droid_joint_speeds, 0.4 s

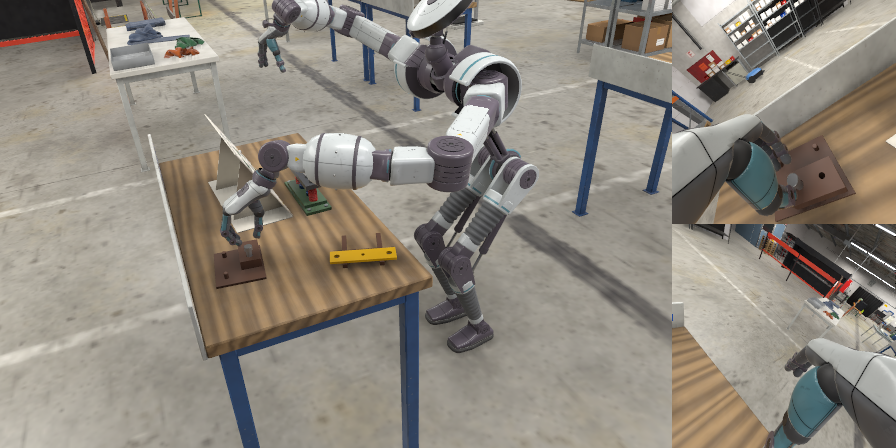R joints 170 75 -115 116 -107 115 -81, 592 -517 334, 1 1 -100, 31 -95 -1, 119, tips 21 -14 152, 30 130 154, 6 130 155. L joints 115 48 -80 80 65 -65 35, 935 320 105, -1 1 -100, -100 1 1, 34, tips 22 -31 153, 34 -85 155, 9 -85 155. Torso joints 395. Base. Camera 1108 1621 894, -27 -81 -52, -93 36 -8

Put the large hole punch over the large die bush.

[0.00, 0.00, 0.00, 0.00, 0.00, 0.00, 0.00, 0.00, 0.000, 0.000, 0.000, 0.000, 0.000, 0.000, 0.000, 0.000, 0.000, -0.05, 0.01, 0.00, 0.01, -0.03, 0.05, 0.02, 0.71, 0.000, 0.000, 0.000, 0.000, 0.000, 0.000, 0.000, 0.000, 0.000, 0.000, 0.000, 0.000, 0.000]
